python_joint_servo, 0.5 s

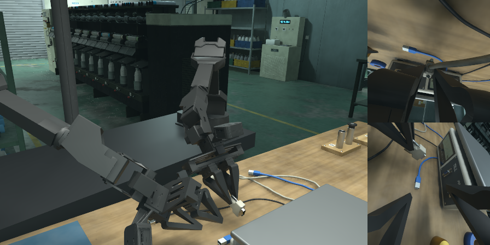R joints 36 33 85 53 19 62, 533 -53 66, 44 65 -61, 77 8 64, 59. L joints 53 37 73 -44 48 70, 507 51 67, 69 -6 -73, 11 99 2, 14. Camera 866 -410 432, -71 63 -32, 66 75 1
right.servo_j([0.637, 0.568, 1.487, 0.929, 0.337, 1.082])
right.gripper.move(0.059)
left.servo_j([0.924, 0.643, 1.267, -0.766, 0.829, 1.221])
left.gripper.move(0.014)

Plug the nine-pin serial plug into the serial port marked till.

left.servo_j([0.957, 0.731, 1.283, -1.226, 0.751, 1.626])
left.gripper.move(0.004)
